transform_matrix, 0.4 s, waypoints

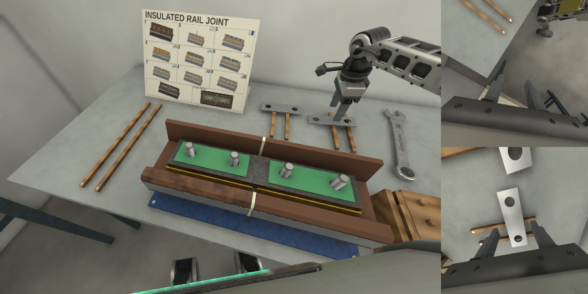R 504 -464 61, -5 -13 -99, 93 -37 0, 66. L 301 440 231, -1 0 -100, -100 0 1, 44. Base. Head -8 53. Camera 114 -10 444, 60 -8 -79, -14 -99 0
right matrix: 0.367 0.929 -0.048 0.504 0.920 -0.370 -0.132 -0.464 -0.140 0.004 -0.990 0.061; gripper: 0.066
left matrix: -0.001 -1.000 -0.006 0.301 -1.000 0.001 -0.002 0.440 0.002 0.006 -1.000 0.231; gripper: 0.044
base: 0.000 0.000 0.000
head: -0.140 0.919

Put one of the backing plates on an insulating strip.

right matrix: 0.389 0.920 -0.050 0.503 0.911 -0.393 -0.123 -0.469 -0.133 0.002 -0.991 0.023
